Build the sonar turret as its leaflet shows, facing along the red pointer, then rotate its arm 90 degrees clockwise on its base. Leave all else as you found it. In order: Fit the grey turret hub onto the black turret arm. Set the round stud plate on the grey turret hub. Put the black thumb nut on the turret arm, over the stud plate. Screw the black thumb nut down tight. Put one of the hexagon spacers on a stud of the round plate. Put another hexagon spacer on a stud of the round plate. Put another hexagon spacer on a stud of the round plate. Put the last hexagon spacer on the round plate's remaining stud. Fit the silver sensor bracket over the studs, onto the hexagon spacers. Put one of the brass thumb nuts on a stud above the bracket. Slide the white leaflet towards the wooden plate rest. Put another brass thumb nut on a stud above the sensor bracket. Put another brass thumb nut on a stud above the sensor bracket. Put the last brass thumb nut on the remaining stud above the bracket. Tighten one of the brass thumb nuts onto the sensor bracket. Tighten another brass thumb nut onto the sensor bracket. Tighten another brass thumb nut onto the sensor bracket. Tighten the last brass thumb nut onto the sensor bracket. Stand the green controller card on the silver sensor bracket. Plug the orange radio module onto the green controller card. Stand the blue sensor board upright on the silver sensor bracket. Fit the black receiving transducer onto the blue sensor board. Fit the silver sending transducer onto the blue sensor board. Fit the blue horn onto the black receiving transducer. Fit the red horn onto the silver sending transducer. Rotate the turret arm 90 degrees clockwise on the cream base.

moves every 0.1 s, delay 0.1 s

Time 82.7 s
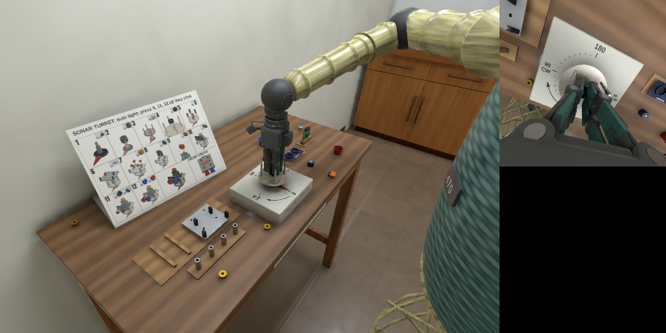C536 R517633432500600500531500595010e618546491

R500500500500449500500
R500500500500449500500
R499499500500448500500
R500500499500448500500e500500500
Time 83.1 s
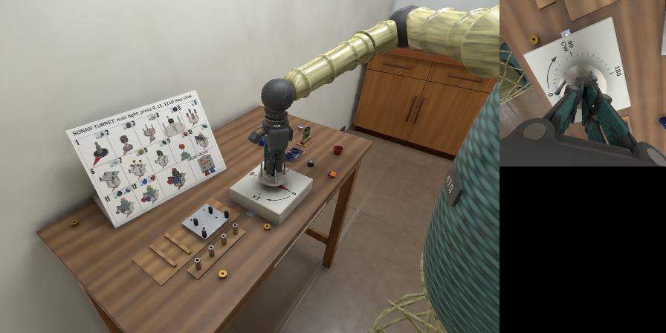C536 R517633432500600500465500594010e618545491

R500499499500449500500
R501500499501449500500
R500499499501448500500
R500500499500448500500e500499500
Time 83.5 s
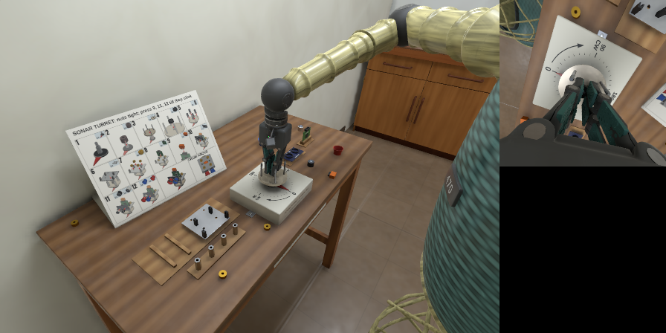C536 R517632432500600500410500543010e618544491

R499500499500448500500
R500500500500449500500
R500499500500449500500e499497500
R500500500500448500500
